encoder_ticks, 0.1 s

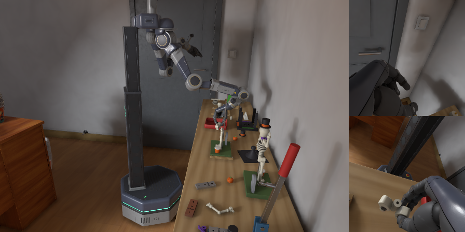R joints 40 42 -38 38 35 -112 -151, 391 -372 84, -10 -10 -99, -74 67 1, 14, tips 15 32 124, 23 60 125, 6 60 125, -10 43 56, -22 42 51. L joints 38 29 1 107 19 -80 47, 535 433 410, 66 -36 -65, -48 -88 1, 14, tips 15 -26 124, 15 -68 125, 7 -44 74, -10 -40 66, -22 -39 59. Torso joints 759. Base. Camera -216 -1655 648, 22 91 -35, 97 -23 1
2499,2528,1618,2482,2448,774,326,14,15,32,124,23,60,125,6,60,125,-10,43,56,-22,42,51,2478,2378,2061,3260,2264,1138,2579,14,15,-26,124,15,-68,125,7,-44,74,-10,-40,66,-22,-39,59,759,0,0,2048

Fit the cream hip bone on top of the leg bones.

2537,2526,1654,2510,2460,752,390,0,16,43,121,23,56,124,5,55,122,-10,43,56,-21,41,51,2478,2378,2061,3260,2264,1138,2579,14,15,-27,124,15,-68,125,7,-44,73,-10,-40,66,-21,-39,59,759,0,0,2048
